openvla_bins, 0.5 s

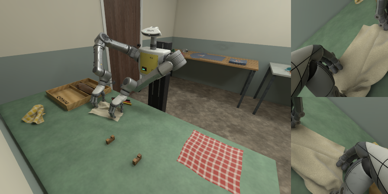R -363 53 1040, -4 88 48, -49 40 -78, 58, tips 12 11 133, 25 86 135, 6 86 136, -12 86 131. L -207 116 942, -5 88 48, 69 -32 65, 58, tips 12 -11 133, 25 -85 135, 6 -85 135, -11 -85 131. Base. Camera 1410, 3 -87 -50

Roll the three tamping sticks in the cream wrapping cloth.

130 126 131 128 128 128 201 126 120 127 128 137 128 128 137 128 128 137 128 131 127 131 128 128 128 198 127 137 127 128 119 128 128 119 128 128 119 128 128 128 128
